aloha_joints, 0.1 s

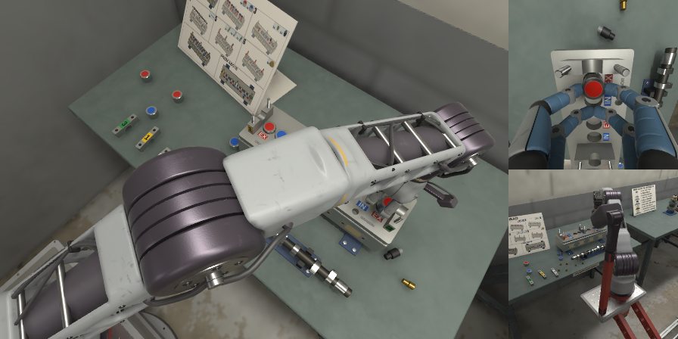R joints 26 52 59 0 69 153, 900 -320 1032, 0 0 -100, -100 0 0, 29, tips 18 -21 147, 18 23 147, -18 6 142, -18 -6 142. Torso joints 470. Base. Camera 558 -249 1639, 32 28 -91, 65 -76 -1
[0.459, 0.905, 1.032, 0.001, 1.207, 2.678, 0.23, 0.018, -0.021, 0.147, 0.018, 0.023, 0.147, -0.018, 0.006, 0.142, -0.018, -0.006, 0.142, 0.470, 0.000, 0.000, 0.000]

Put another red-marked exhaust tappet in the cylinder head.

[0.457, 0.910, 1.033, 0.000, 1.200, 2.680, 0.11, 0.018, -0.002, 0.140, 0.018, -0.005, 0.136, -0.018, -0.004, 0.137, -0.018, 0.004, 0.137, 0.470, 0.000, 0.000, 0.000]
